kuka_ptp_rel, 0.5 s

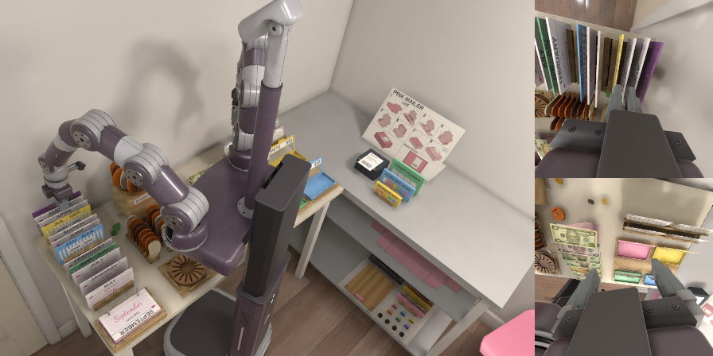R joints 58 6 13 129 1 32 -59, 207 -422 371, 0 0 -100, 1 -100 0, 94. L joints 3 47 13 84 0 30 68, 538 212 244, 9 1 -100, 94 -33 9, 12. Torso joints 886. Base. Camera -369 819 1434, 23 -67 -71, -89 -44 13

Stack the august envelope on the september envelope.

R: PTP_REL {A1 0.14, A2 -0.05, A3 0.00, A4 0.05, A5 0.05, A6 -0.01, A7 -0.18}
L: PTP_REL {A1 -0.85, A2 7.96, A3 -4.55, A4 -11.13, A5 0.20, A6 11.99, A7 0.60}
